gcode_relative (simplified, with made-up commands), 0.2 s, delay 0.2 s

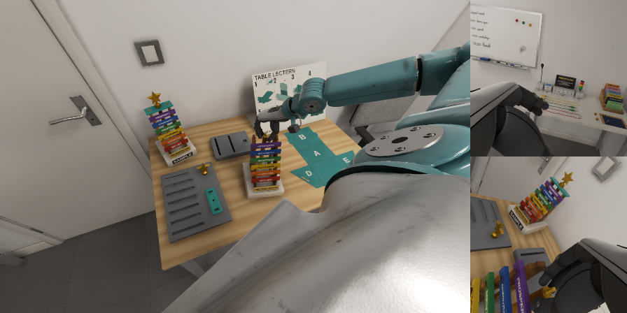R 364 -439 1023, 0 0 -100, 98 19 0, 18, tips 15 31 124, 21 63 125, 4 63 126. L 381 484 1345, 75 14 -64, 15 -99 -4, 96, tips 15 12 123, 21 -106 124, 4 -106 125. Base. Head -42 51. Camera 90 -51 1479, 47 -42 -77, -67 -75 0

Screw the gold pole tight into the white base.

T1 G91 G1 X-0.1 Y-0.6 Z-0.4 A-0.3 B0.0 C11.4 S17.4
